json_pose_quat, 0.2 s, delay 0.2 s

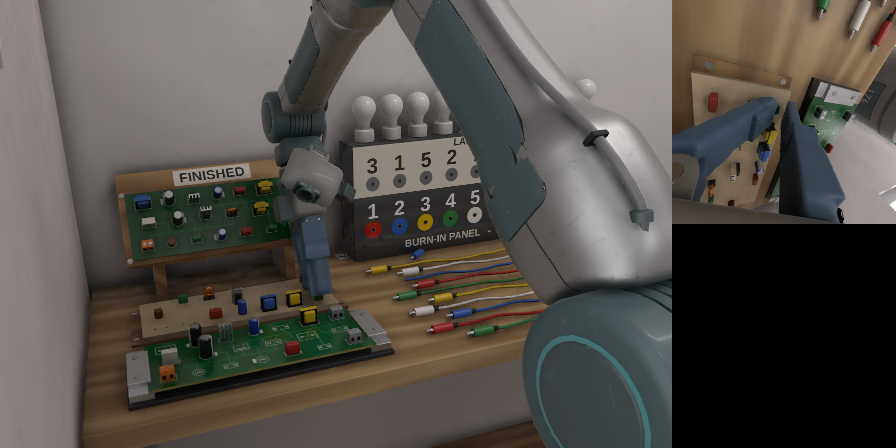R 554 -129 35, -35 12 -93, -87 31 37, 11. Base. Camera -98 347 398, 75 -58 -32, -62 -78 -3
{"arm": {"position": [0.554, -0.129, 0.035], "rotation": [0.111, 0.566, -0.802, -0.153], "gripper": 0.011}, "base": [0.000, 0.000, 0.000]}

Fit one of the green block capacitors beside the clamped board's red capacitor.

{"arm": {"position": [0.554, -0.129, 0.024]}}
